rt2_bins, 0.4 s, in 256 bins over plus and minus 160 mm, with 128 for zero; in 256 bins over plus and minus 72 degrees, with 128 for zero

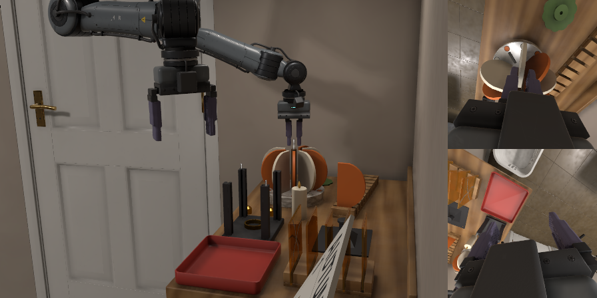R 160 -350 1120, 0 0 -100, -78 -62 0, 94. L 248 286 964, 0 0 -100, 99 17 1, 19. Base. Camera 542 -1247 1310, -31 92 -23, 95 31 -3

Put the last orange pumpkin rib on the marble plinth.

0 128 128 128 128 128 128 0 162 96 158 128 128 84 205 128 128 128
